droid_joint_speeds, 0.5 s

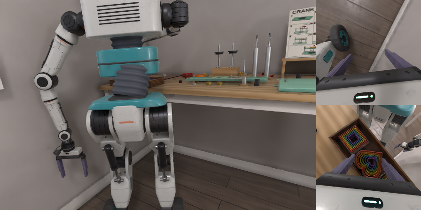R joints 89 1 -101 73 -67 93 -122, 365 24 872, -41 -10 -91, -22 97 -1, 104. L joints -6 40 -77 49 12 -9 69, 41 401 361, 0 0 -100, 0 100 0, 128. Torso joints 344. Base. Camera -818 -182 988, 96 7 -26, 5 -100 -7

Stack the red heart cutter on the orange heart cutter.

[-0.04, -0.01, -0.02, -0.02, -0.03, -0.03, -0.02, 0.21, 0.00, 0.00, 0.00, 0.00, 0.00, 0.00, 0.00, 0.00, 0.000, 0.000, 0.000, 0.000]
